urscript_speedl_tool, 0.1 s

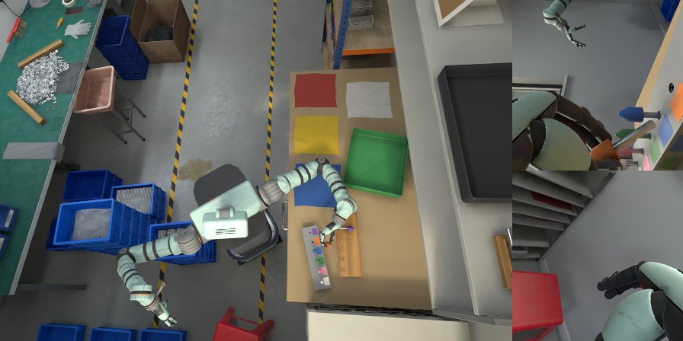R -562 1395 -93, 0 100 0, 48 0 -88, 81, tips 13 -10 103, 18 89 104, 3 90 105. L 146 1487 200, -1 68 -74, 88 36 31, 17, tips 13 -23 104, 18 -52 106, 4 -53 105. Base. Camera 1592, -12 92 37, 99 13 0

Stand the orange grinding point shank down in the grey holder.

speedl(in_tool([0.000, 0.000, 0.000, 0.00, 0.00, 0.00]), a=5) # right
rq_move(0) # right
set_thumb([0.000, 0.000, 0.000]) # right
set_index([0.000, 0.000, 0.000]) # right
set_middle([0.000, 0.000, 0.000]) # right
speedl(in_tool([0.031, -0.047, -0.025, 0.24, -0.29, 0.50]), a=5) # left
rq_move(249) # left
set_thumb([0.000, 0.000, 0.000]) # left
set_index([0.000, 0.000, 0.000]) # left
set_middle([0.000, 0.000, 0.000]) # left
set_base([0.000, 0.000, 0.00])
